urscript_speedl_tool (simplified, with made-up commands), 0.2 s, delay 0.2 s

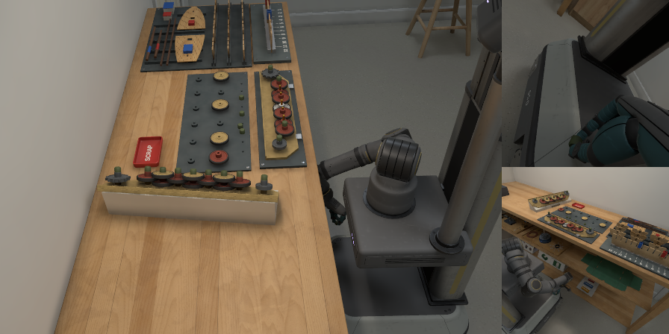R 264 1386 1187, 0 100 0, 79 0 -61, 0, tips 12 31 105, 13 50 106, 5 37 55. Base. Camera 1673, -2 68 73, 100 4 0

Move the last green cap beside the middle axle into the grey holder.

speedl(in_tool([-0.002, 0.000, -0.091, 0.00, 0.00, 0.00]), a=5)
rq_move(254)
set_thumb([0.000, 0.000, 0.000])
set_index([0.000, 0.000, 0.000])
set_middle([0.000, 0.000, 0.000])
set_base([0.000, 0.000, 0.00])
